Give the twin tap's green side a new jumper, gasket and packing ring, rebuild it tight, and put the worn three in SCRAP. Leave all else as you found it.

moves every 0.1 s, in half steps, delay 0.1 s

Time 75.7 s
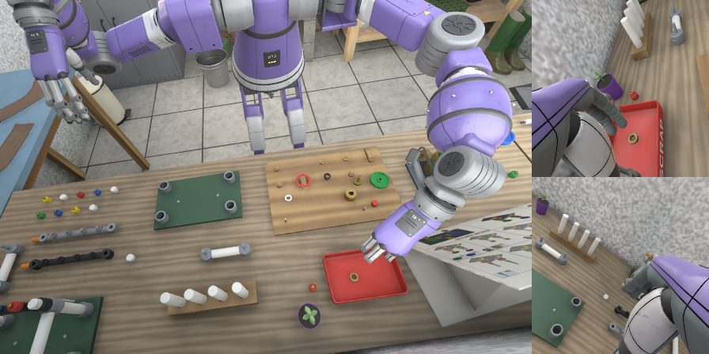C558 R396588361500600500514500401096t515488623i521606624m504606625r487607622e373600422 L552640294501600500584500554053t515487625i524419625m506419626r490460565e588585376

L581454583502582501500e517486511
L579456582502580501500e510482506
L581458583502580501500e509480506
L581454583502580501500e509476506
L579458582503578499500e511478509
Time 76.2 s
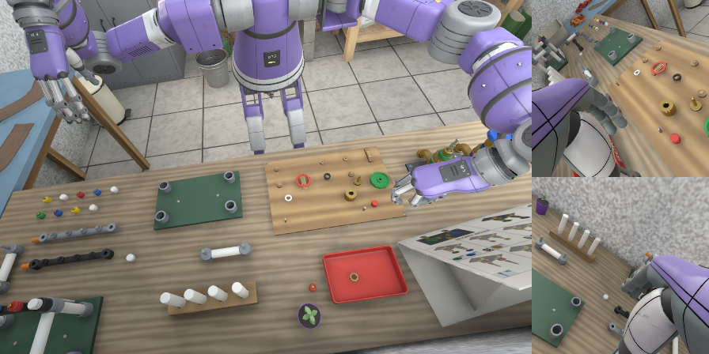C558 R396588361500600500514500401096t515488623i521606624m504606625r487607622e373600422 L573629315500600499599500486053t515487625i524419625m506419626r490460566e594581380

L568462571503570499500e511478509
L560466564503562499500e515468517
L555470557503558499500e512446518
L556468558503558499500e510426523
L561470562503558499500e510418528
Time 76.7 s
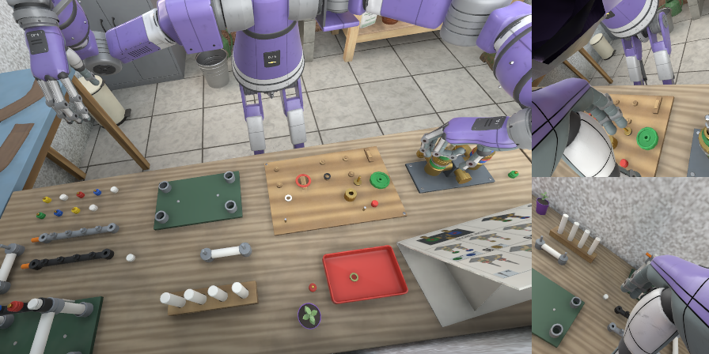C558 R396588361500600500514500401096t515488623i521606624m504606625r487607622e372600422 L590620332500600499575499433053t515487625i524419625m506419626r490460566e598573384

Re500498504 L560486564502558501500e512434533
L559522561502558501500e523470538
L552558553503550499500
L531572530501530498500
L513576512
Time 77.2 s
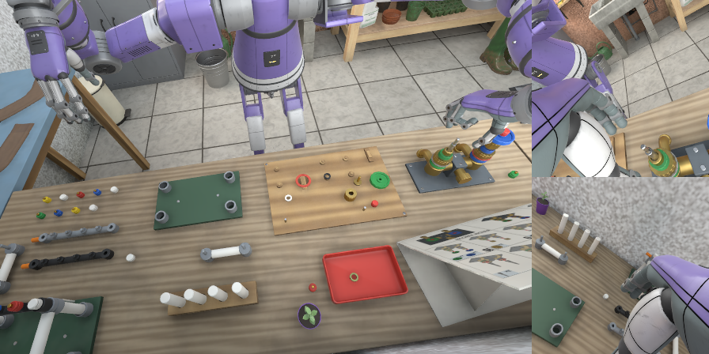C558 R396588361500600500514500401096t515488623i521606624m504606625r487607622e372600423 L604621348500600500534500406053t515487625i524419625m506419626r490460566e603561393

L502572501500502500500
L500566500
L498562499500500500500
L500552500
L500542500
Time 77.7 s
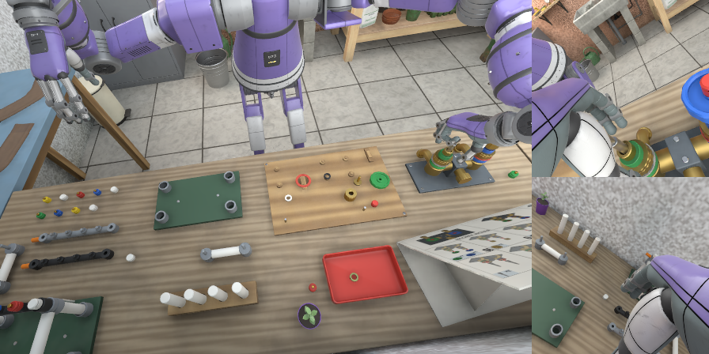C558 R396588361500600500514500401096t515488623i521606624m504606625r487607622e372600423 L606639349500600500529500404053t515487625i524419625m506419626r490460566e604569392

L500526500
L498512499
L500504500
hold
L500500500
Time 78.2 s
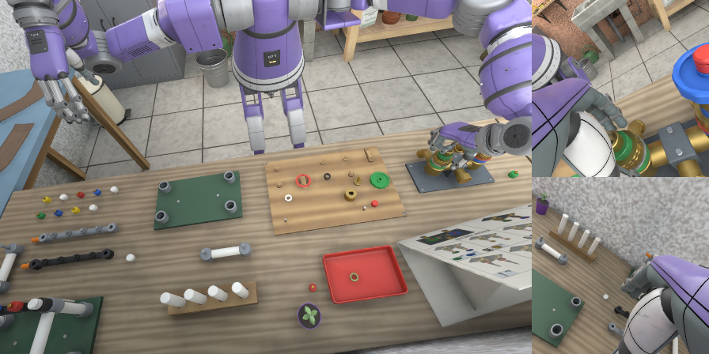C558 R396588361500600500514500401096t515488623i521606624m504606625r487607622e372600423 L606645349500600500529500404053t515487625i524419625m506419626r490460566e604573391

Lt500496500i500504500m500505500
Lt500490500i500510500m500511500
Lt500497500i500501500m500501500
Lt501492499i500504500m500503499r500500499
Lt501488498i499505499m500506498r500500497
Lt501482496i499510498m500510497
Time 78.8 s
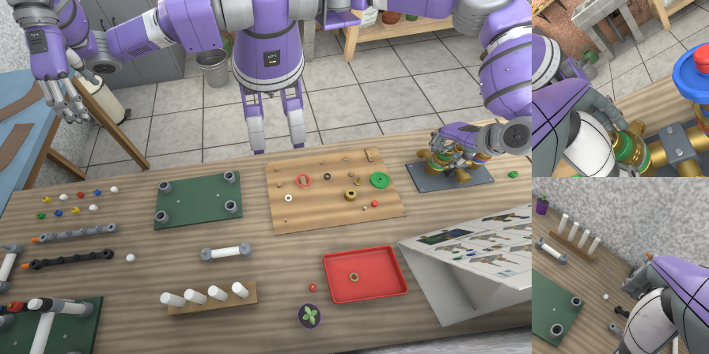C558 R396588361500600500514500401096t515488623i521606624m504606625r487607622e372600423 L606645349500600500529500404041t515481625i524424625m506424626r490460566e604573391

Lr500500497
Lt501485497i499508499m500510498r500500497
hold
L500500500500496500500r500500497
L501500498500478500500t501484496
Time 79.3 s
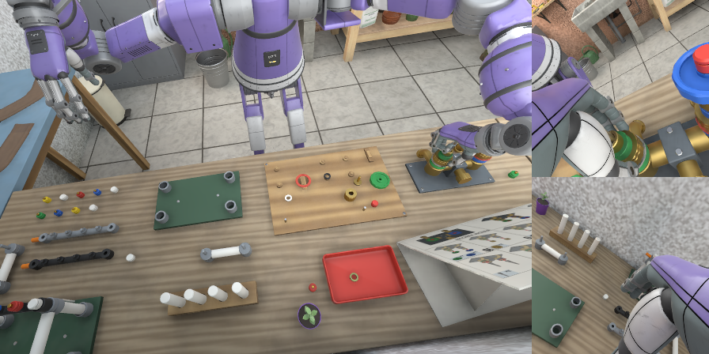C558 R396588361500600500514500401096t515488623i521606624m504606625r487607622e372600423 L606645349500600500529500404035t515477624i523428625m506426625r490460560e604573391

L500500500500436500500r500499497
L500500500500402500500
L502500501500386500500
L502500501500382500500r500499499
L500500500498382499500
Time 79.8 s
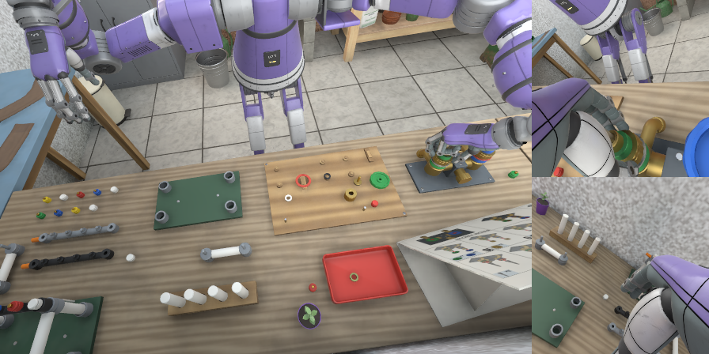C558 R396588361500600500514500401096t515488623i521606624m504606625r487607622e373600423 L606645349501600501584500445035t516477624i524427625m507426626r490459557e609576397

L500500500497382501500
L500500500497380501500r500499499
L500500500498384499500
L500500500498386499500
L500500500498390499500
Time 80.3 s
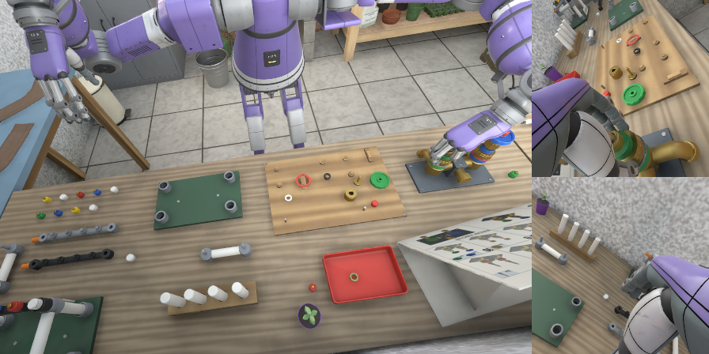C558 R396588361501600500514500401096t515488623i521606624m504606625r487607622e372600423 L605645350501600501590499544035t516477624i524427625m507426626r490457556e620578424

L500502500498402499500
L500502500498410499500
L500502500498416499500
L501500498500418500500
L501500498499418502500
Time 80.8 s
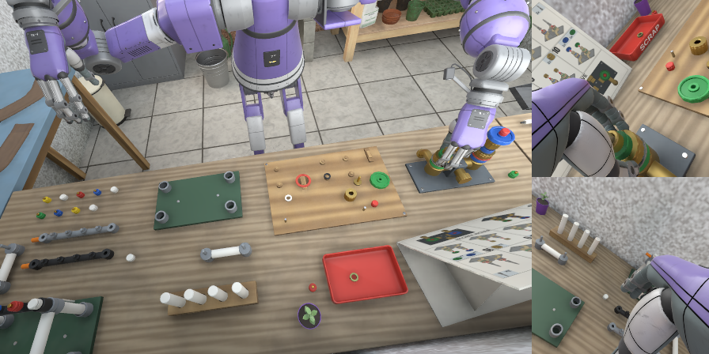C558 R396588361500600500514500401096t515488623i521606624m504606625r487607622e372600423 L605645350500600500529499596035t516477624i524427625m507426626r490457556e622581443

L501502498500416500500
L501500498500412500500
L501500498498408499500
L501500498498400499500
L502500496500388500500
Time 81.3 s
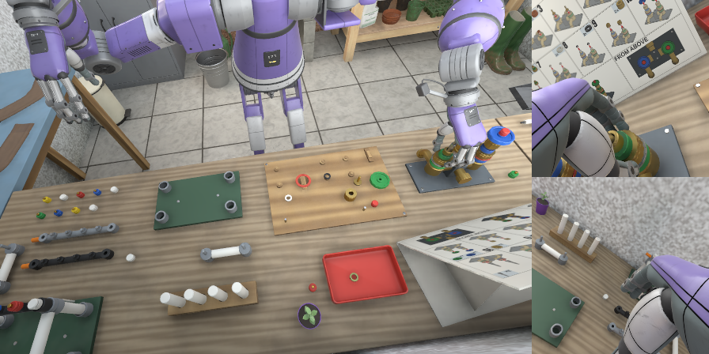C558 R396588361500600500514500401096t515488623i521606624m504606625r487607622e372600423 L605645350500600500456500590035t516477624i524427625m507426626r490457556e622581442

L502500496500382500500e487482389
L502500496500380500500
L503500499501382498500e468478383
L503500499503382499500
L503500499503382499500e459488404
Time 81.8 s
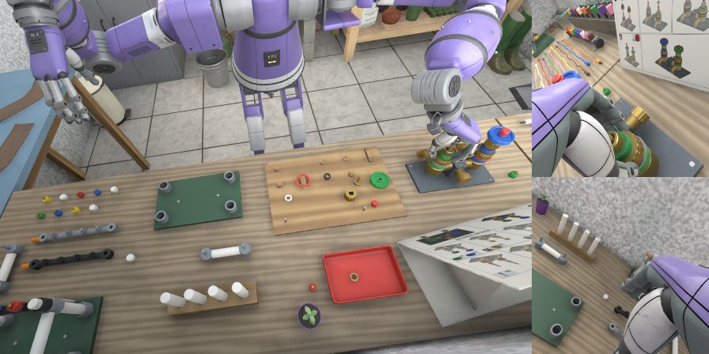C558 R396588361500600500514500401096t515488623i521606624m504606625r487607622e372600423 L605645349500600499400500508035t515478624i523428625m507427626r490457556e618577417

L503500499500384500500
L503498499500380500500
L500500500501388503500e466494445
L500500500501422503500
L500498500500468500500
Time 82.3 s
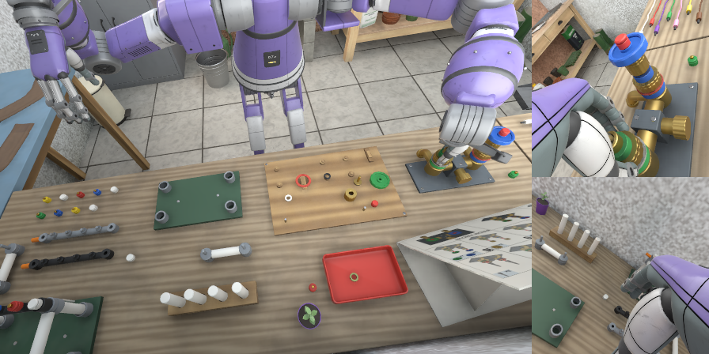C558 R396588361500600500514500401096t515488623i521606624m504606625r487607622e372600423 L605645349500600500438500421035t515478624i523428625m507427626r490457556e609577398

hold
hold
Lt501487498i500505499m499507498
L500500500500508500500t501495499i500502499m500503499
L500500500500548500500t500501500i500499500m500499500e509488515
L498500499500590500500t500501500
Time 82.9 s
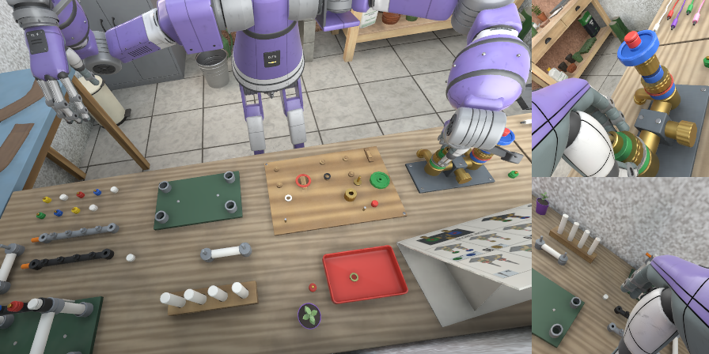C558 R396588361500600500514500401096t515488623i521606624m504606625r487607622e372600423 L605645349500600500442500418036t515478624i524428625m506426626r490457556e608576396

L497500501500612500500t499502500i500498500m500498500
L497500501500616500500t499502500i500498500m500498500e536490566
L499500502500618500500t499503500i500496500m500496500
L499500502500616500500m500497500
L499502502499616502500t500502500m500499500r500501503
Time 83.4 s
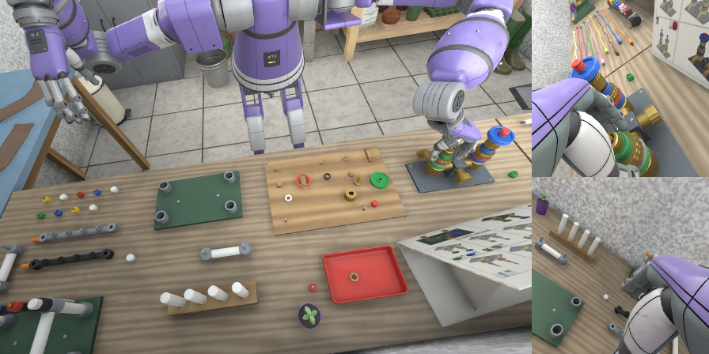C558 R396588361500600500514500401096t515488623i521606624m504606625r487607622e372600423 L605645349500600500400500496043t515482624i524425625m506423626r490457556e615573410

L499500502499616502500r500502506
L501500503500616500500r500503507
L504498502500616500500r500501506
L504500502500608500500r500500504
L504500502499598502500
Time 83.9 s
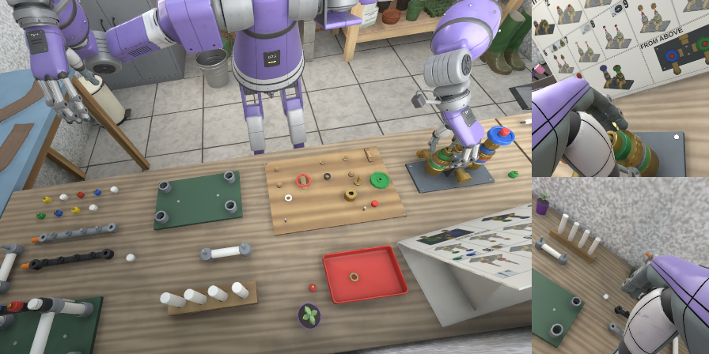C558 R396588361501600500514500401096t515488623i521606624m504606625r487607622e372600423 L605645349500600501437500577046t515483624i524423625m506422626r490460562e622580437

L504500502499590502500r500500502
L504500500499586502500r500500501
L505500498499580502500
L504500500499582502500
L503498499500586500500
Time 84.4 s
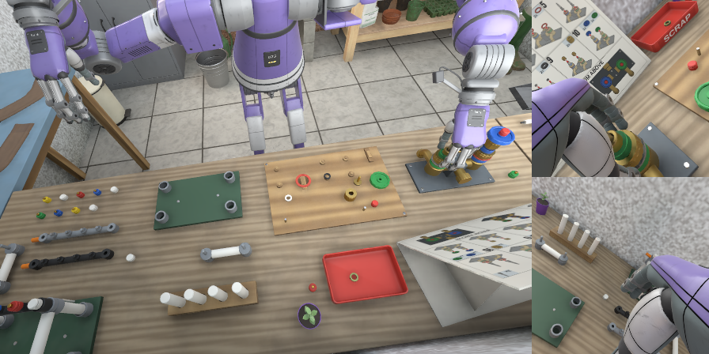C558 R396588361500600500514500401096t515488623i521606624m504606625r487607622e372600423 L605645350500600501521499598046t515483624i524423625m506422626r490460566e622582445

L503500499500588500500
L501500498500596500500
L499500497499608502500
L499500497499618502500e481488388
L499500497500618500500
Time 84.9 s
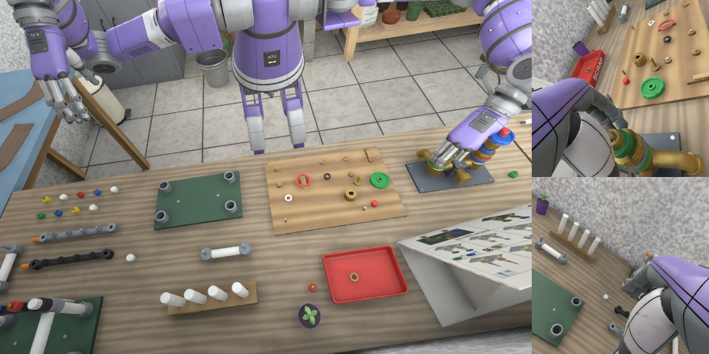C558 R396588361500600500514500401096t515488623i521606624m504606625r487607622e372600423 L606645350500600500580499560046t515483624i524422625m506422626r490460566e621579429

L501498498501618498500
L498500499501618498500e456500391
L500500500501618498500
L501500498501618498500e451492413
L500500500503618497500
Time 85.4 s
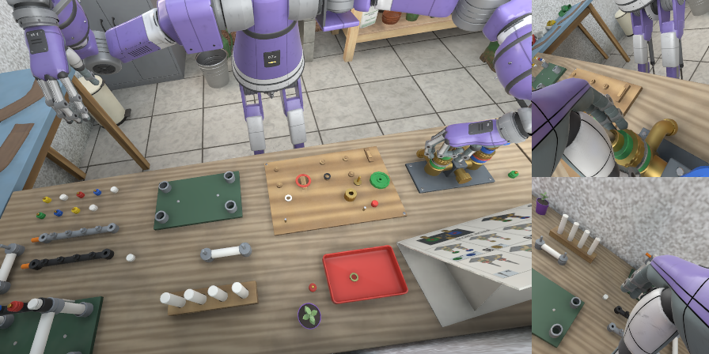C558 R396588361500600500514500401096t515488623i521606624m504606625r487607622e372600423 L606645349499600499588500452046t515483624i524422625m506422626r490460566e612579403

L501498498502614496500e465480453
L500500500502582496500
L502500501501538498500
hold
hold
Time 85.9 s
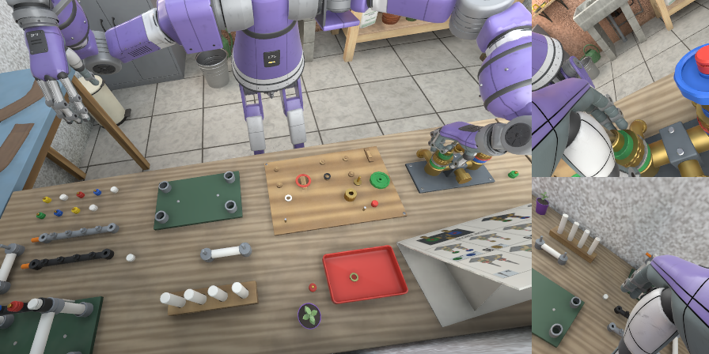C558 R396588361500600500514500401096t515488623i521606624m504606625r487607622e372600423 L605645349500600500529500404046t515483624i524422625m506422626r490460566e605576392

Lt500498500i500502500m500503499
Lt500495500i500505500m500506499
hold
Lt500496500i500505500m500499500
L501500498500498500500t500496500i499500500m500499500
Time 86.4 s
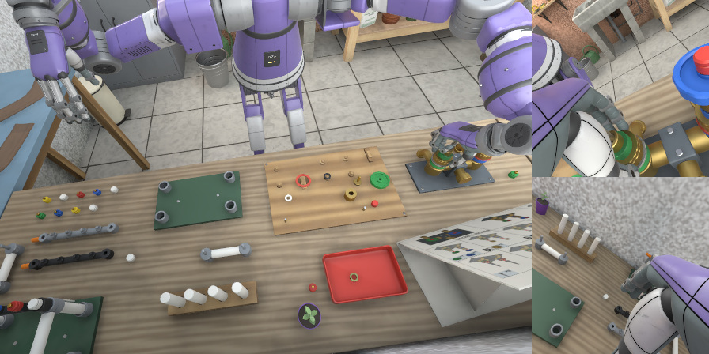C558 R396588361500600500514500401096t515488623i521606624m504606625r487607622e372600423 L606645349500600500530500404039t515480624i524426625m506425625r490460566e605576392

L501500498500488500500i500502500m500503500
L500500500500450500500t501491498i500505499m500506499r500500498
L499500502500410500500t501490498i500508499m500507499r500500497
L502500501500388500500t501489497i499508498m500508498r500500497e532508548
L502500501500382500500t501488498r500500497
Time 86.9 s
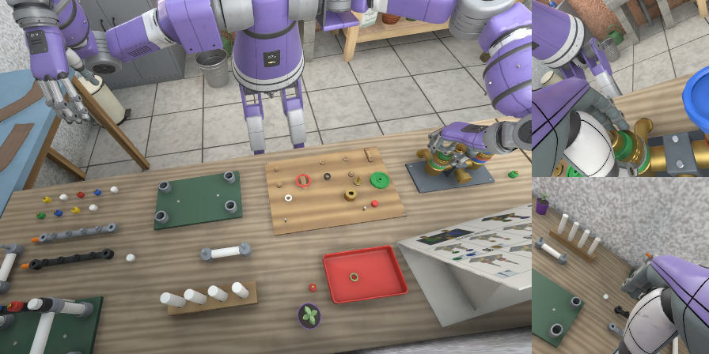C558 R396588361500600500514500401096t515488623i521606624m504606625r487607622e372600423 L606645349500600500558500419036t515478624i524427625m506426625r490460564e607578395

L500500500498382499500t502487498i498508499m499508498r500500497
L500500500498384499500t502486497i498509499m499509498r500500497e547494597
L500500500497384501500t502484496i498510498m499510497r500500497
L500500500497382501500i499510498r500499497
L500500500498384499500
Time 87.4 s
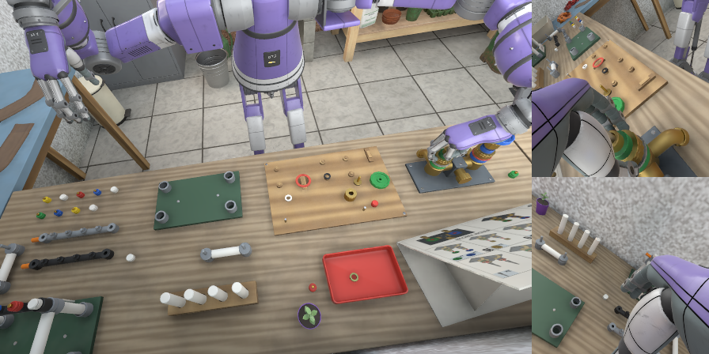C558 R396588361500600500514500401096t515488623i521606624m504606625r487607622e372600423 L606645350501600501600499508035t516477624i524428626m506426625r490460559e618577416

L502500501498388499500m500509498r500499498
L500500500498396499500
L500500500498408499500
L501502498498416499500t500484496r500499499
L500502500498416499500
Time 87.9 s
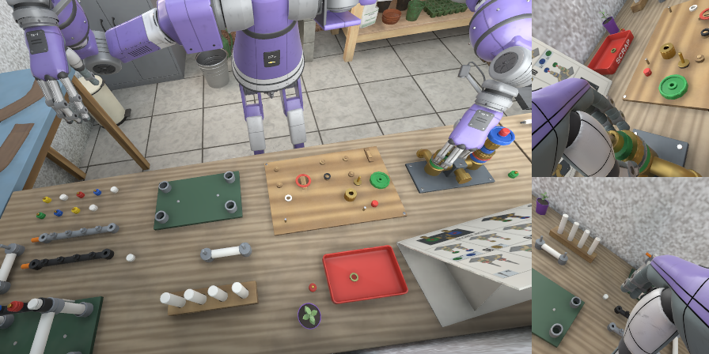C558 R396588361500600500514500401096t515488623i521606624m504606625r487607622e372600423 L605644350500600501553499585035t516477624i524428625m506427625r490458556e622581440

L500500500500418500500
L500500500500416500500
L501500498500414500500
L501500498498412499500
L501500498498402499500e502486447
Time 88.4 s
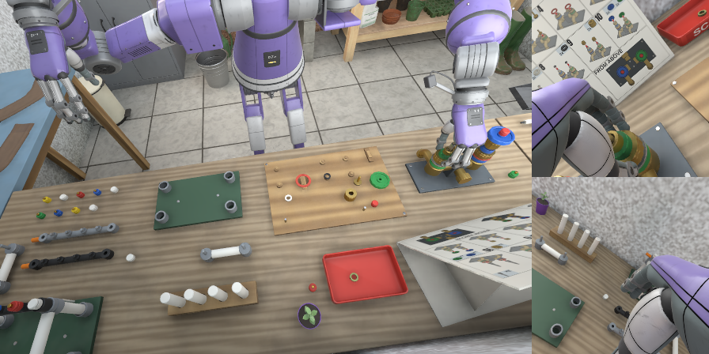C558 R396588361500600500514500401096t515488623i521606624m504606625r487607622e372600423 L605644350500600501483499599035t515477624i524428625m506427625r490457556e622582444

L501500498498392499500
L502500496500386500500e491470395
L503500499500382500500
L503498499500382500500
L503500499500382500500e463484390
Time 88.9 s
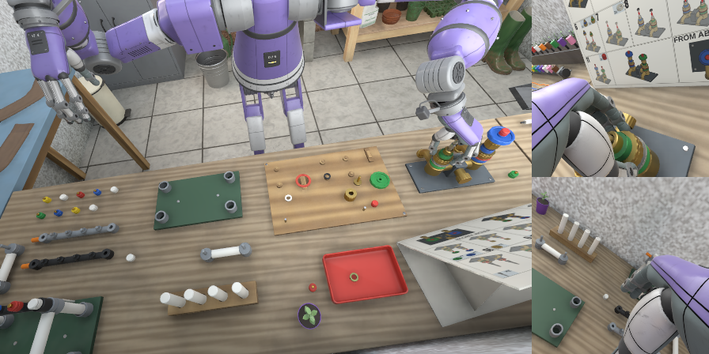C558 R396588361500600500514500401096t515488623i521606624m504606625r487607622e372600423 L605644349499600500410500545035t514478624i524429625m506427625r490457556e620577424

L503500499502382501500
L503498499503382499500
L500500500500384500500e463508431
L500500500500382500500e464498440
L500498500500412500500
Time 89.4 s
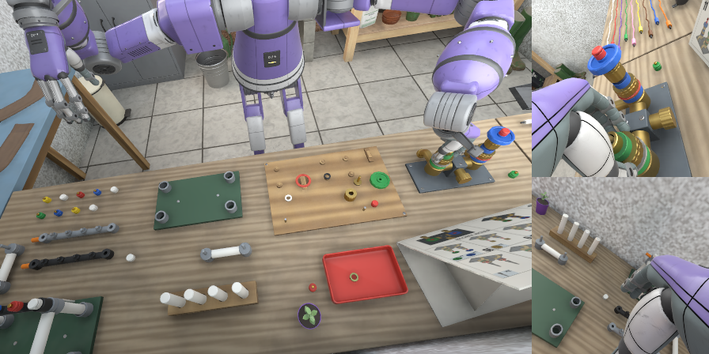C558 R396588361500600500514500401096t515488623i521606624m504606625r487607622e372600423 L605644349500600500416500446035t514478624i524429625m506427625r490457556e611576401

L498498499500458500500t503482496
L498500499500490500500
hold
hold
Lt502484496i498508498
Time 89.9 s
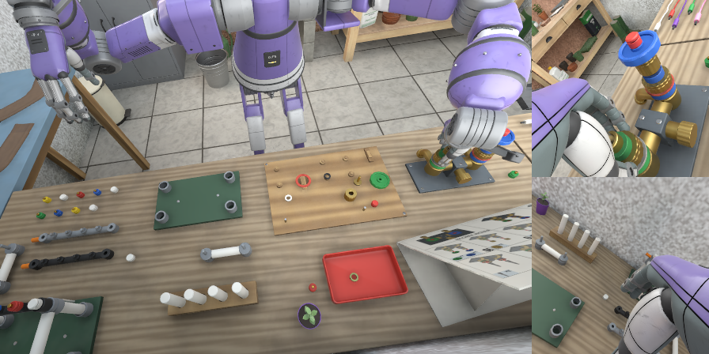C558 R396588361500600500514500401096t515488623i521606624m504606625r487607622e372600423 L605644349500600500444500417035t514478624i524429625m506427626r490457556e608576396

Lt501492499i499504499m500504499
L500500500500510500500t500501500i501500500m500501500
L500500500500548500500i500499500m500499500e510488517
L500500500500588500500t500502500i500499500m500499500
L498500499500610500500t499502500i500498500m500498500
L497500501500616500500t499503500i500497500m500497500e536490566
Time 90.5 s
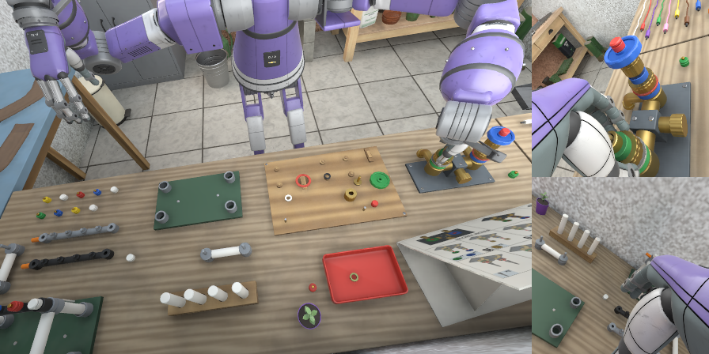C558 R396588361500600500514500401096t515488623i521606624m504606625r487607622e372600423 L605644349500600500421500439039t515480624i524426626m506425626r490457556e610574399

L499500502500618500500t500503500i500496500m500496500r500500501
L499500502500616500500m500498500r500502505
L499502502499616502500r500501505
L501500503499618502500m500501499r500501505
L503498503500618500500t500501500r500501505
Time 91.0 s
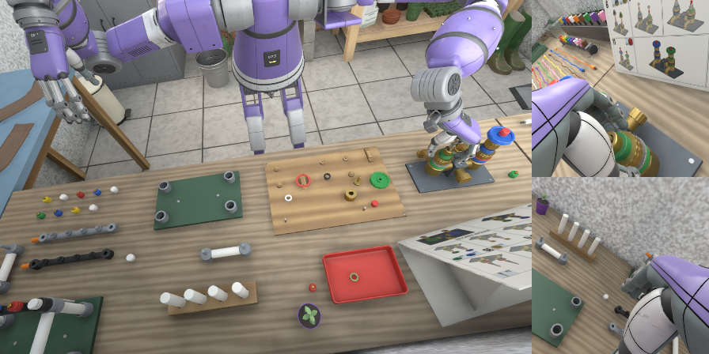C558 R396588361501600500514500401096t515488623i521606624m504606625r487607622e372600423 L605645349500600500407500536046t515483624i524422626m506421626r490459560e619575420

L503498503500612500500r500501505
L502500501499606502500
L504502502499594502500
L504500500499590502500
L504500500499586502500
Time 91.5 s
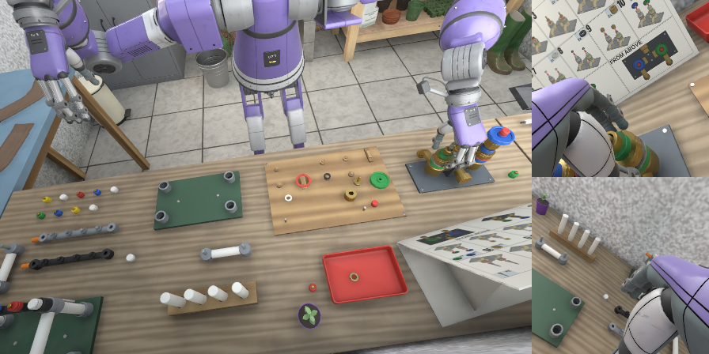C558 R396588361501600500514500401096t515488623i521606624m504606625r487607622e372600423 L605644350500600501477499597046t515484624i524422626m506422625r490460566e622581443

L504500500499582502500
L504500500500582500500
L503498499500586500500
L503500499500590500500
L500500500499598502500
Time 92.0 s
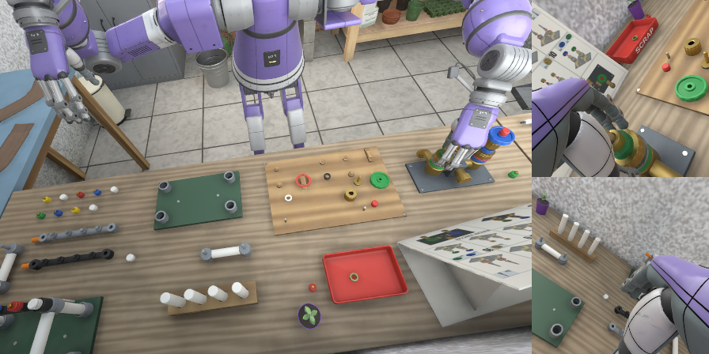C558 R396588361500600500514500401096t515488623i521606624m504606625r487607622e372600423 L605644350500600501541499591046t515484624i524422626m506422625r490460566e622581441

L499500497499610502500
L499500497499616502500e482490387
L499500497500620500500
L501498498501620498500
L498500499501620498500e455496389
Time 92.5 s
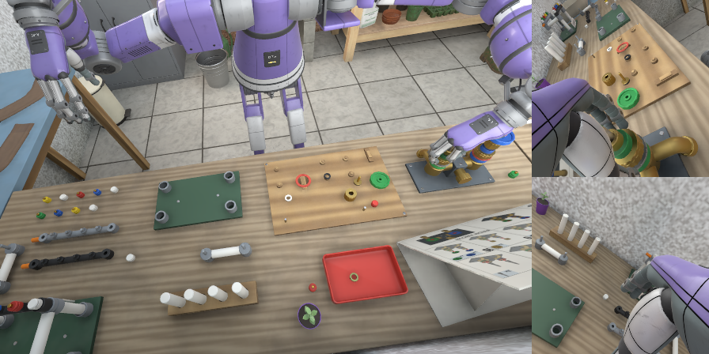C558 R396588361500600500514500401096t515488623i521606624m504606625r487607622e372600423 L606644349500600500599500513046t515484624i524422626m506422625r490460566e619578418

L499500497501620498500
L501500498501620498500e450490415
L500502500501618498500
L501498498501614498500
L503500499502580496500e480488475
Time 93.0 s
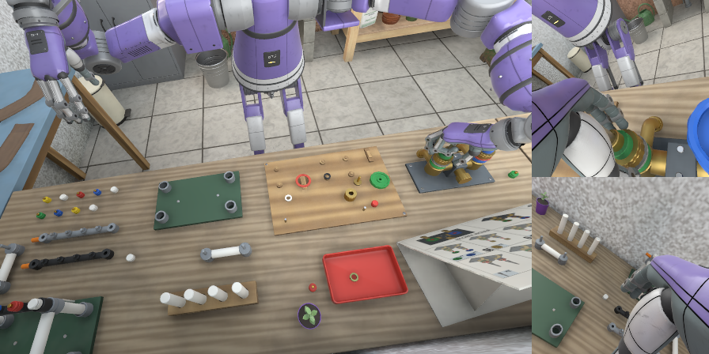C558 R396588361500600500514500401096t515488623i521606624m504606625r487607622e372600423 L605644349499600499561500421046t515484624i524422626m506422625r490460566e608577396

L502500501502536496500
L502500501
hold
Lt500498500i499502500m500501500
Lt500495500i499506500m500504500
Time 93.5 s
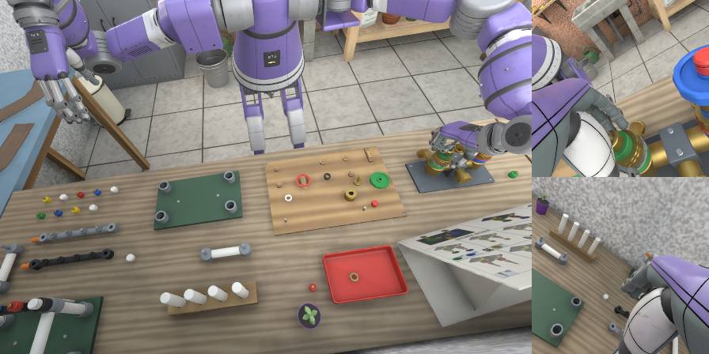C558 R396588361500600500514500401096t515488623i521606624m504606625r487607622e372600423 L606644349500600500529500404046t515484624i524422626m506422625r490460566e605576392

hold
Lt500496500i500505500m500504500
Lt500496500i500500499m500499500
L501500498500498500500t501498500i500502500m500501500
L501500498500492500500t501492499i500506499m500504499r500500498
L500500500500458500500t501487497i499510498m500508498r500500497
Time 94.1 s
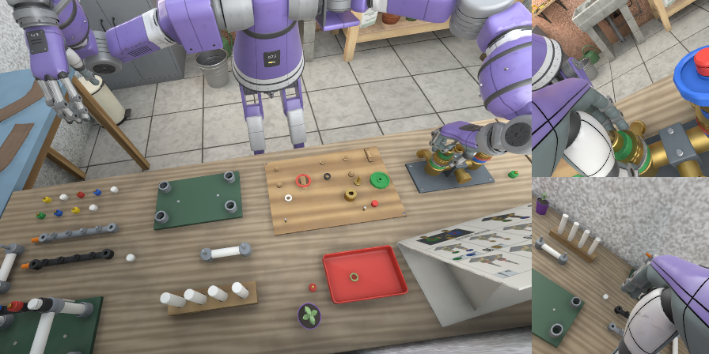C558 R396588361500600500514500401096t515488623i521606624m504606625r487607622e372600423 L606644349500600500530500405039t515479625i524425625m506425625r490460566e605576392

L501500503498418499500t501485497i499511498m500509498r500500497
L501500503500390500500t501484496i498511498m500510498r500500497e531508545
L502500501499382502500t502484496r500500497
L500500500499382502500r500500497e545498581
L500500500498384499500r500500497
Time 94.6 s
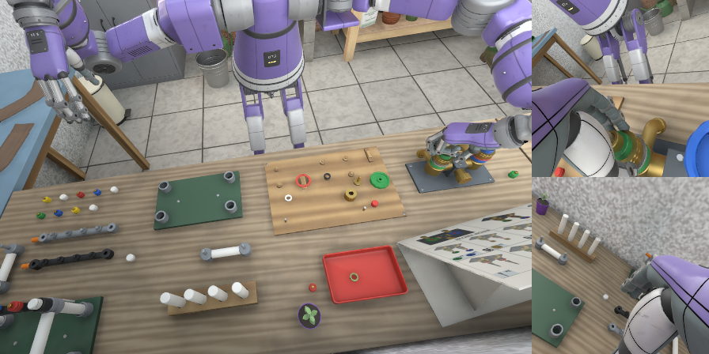C558 R396588361500600500514500401096t515488623i521606624m504606625r487607622e372600423 L606644349500600500584500445035t514477624i524427625m506426625r490460561e611578400

L500500500500384500500
L500500500500380500500r500499498
L500500500497384501500
L502502501498386499500
L502502501498396499500i499510498r500499499
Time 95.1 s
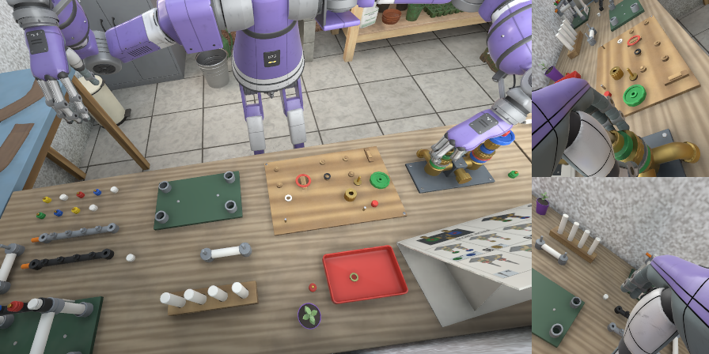C558 R396588361501600500514500401096t515488623i521606624m504606625r487607622e372600423 L605644350500600501590499544035t515478624i524428625m506427625r490459558e621579427

L500502500498404499500
L500502500498410499500
L500502500500416500500r500499499
L500502500500418500500
L500502500500418500500
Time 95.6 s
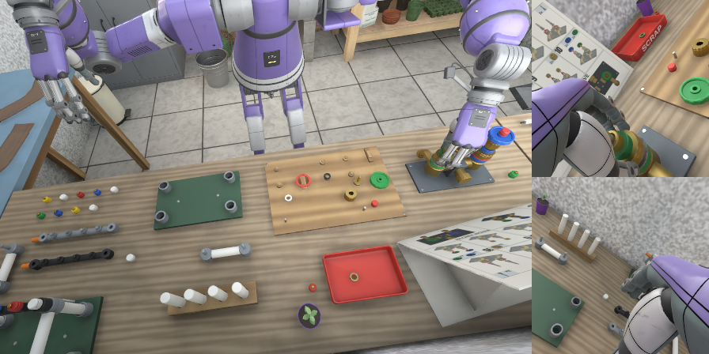C558 R396588361500600500514500401096t515488623i521606624m504606625r487607622e372600423 L605644350500600501528499596035t515478624i524428625m506427625r490458556e622581444

L500500500500414500500
L501500498500410500500
L501500498500402500500e501488449
L501500498500392500500e498478419
L502500496498384499500
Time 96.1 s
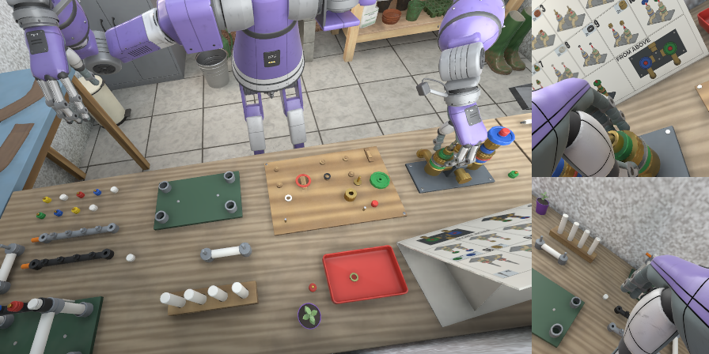C558 R396588361500600500514500401096t515488623i521606624m504606625r487607622e372600423 L605644350499600501454499589035t515478624i524428625m506427625r490457556e622581440

L502500496501382498500e480472380
L501500498501380498500
L501500498500380500500e466480389
L501500498500382500500
L501500498502380501500
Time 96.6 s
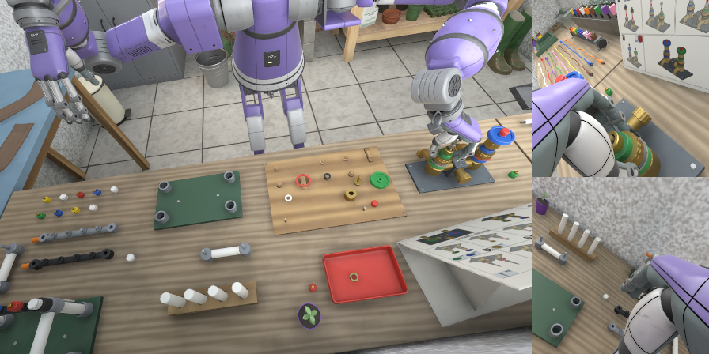C558 R396588361500600500514500401096t515488623i521606624m504606625r487607622e372600423 L605644349500600499400500508035t514478624i524429625m506428625r490457556e617575414

L501500498502380501500e462506428
L501500498502382501500e462496439
L500500500500408500500
L500500500500452500500
hold
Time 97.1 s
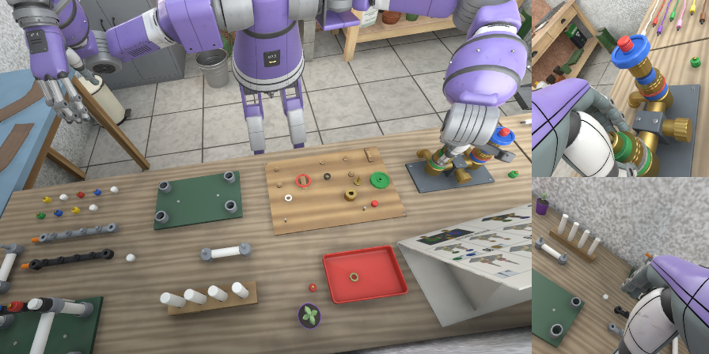C558 R396588361500600500514500401096t515488623i521606624m504606625r487607622e373600423 L605644349500600500439500421035t514478624i524429625m506427625r490457556e608575397

hold
Lt503487498i499506499m500506498
L499500497500510500500t501496499i500502499m500502499
L498500499500548500500t500501500i500499500m500499500e509486515
L498500499499588502500i500499500m500499500
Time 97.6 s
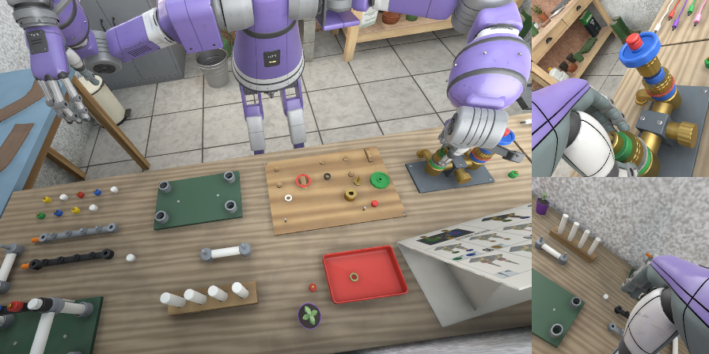C558 R396588361500600500514500401096t515488623i521606624m504606625r487607622e372600423 L605644349500600500443501418036t514479624i524428625m506427625r490457556e608576396

L500500500499610502500t499502500i500499500m500499500
L500500500500616500500t499502500i500499500m500498500e534490564
L499500502498616499500t500504500i500497500m500497500
L498500504500614500500t500503500
L498502504500614500500i500497500m500499500r500501502
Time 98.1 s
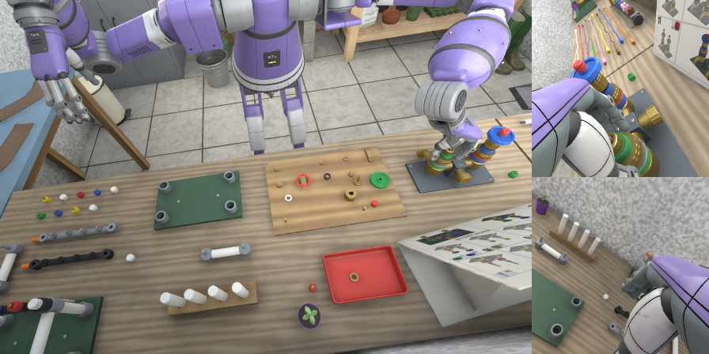C558 R396588361500600500514500401096t515488623i521606624m504606625r487607622e372600423 L605644349500600500400500494042t514482624i525425625m506423625r490457556e615573410

L499500502500614500500r500501505
L501500503500614500500t501500500i499499500r500501505
L503500503499612502500r500501506
L504500502499606502500r500501505
L504500502499598502500r500501504
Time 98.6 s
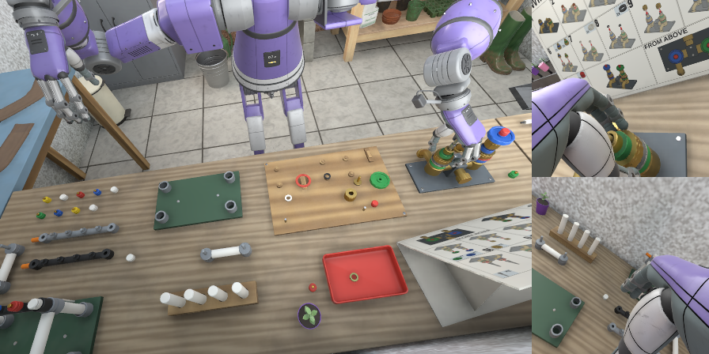C558 R396588361501600500514500401096t515488623i521606624m504606625r487607622e372600423 L605644349500600501442499582046t515484624i524423625m506422625r490459562e622579437

L504500502499590502500
L504500500499586502500
L504500500499582502500
L504500500500584500500
L504500500500586500500
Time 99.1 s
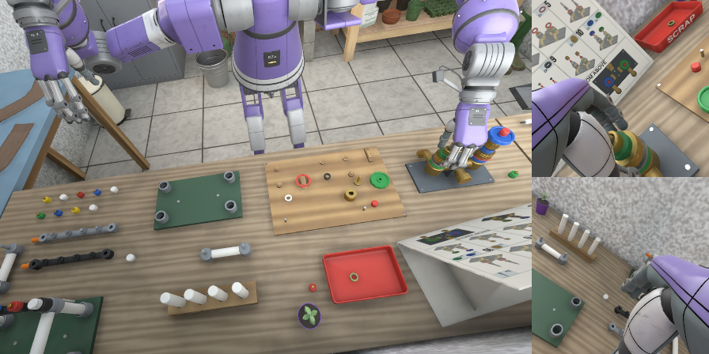C558 R396588361500600500514500401096t515488623i521606624m504606625r487607622e372600423 L605644350500600501518499598046t515484624i524423625m506422625r490460566e622582445

L503500499500590500500
L501500498499598502500
L499500497499608502500
L499498497500616500500e483486389
L499500497500616500500
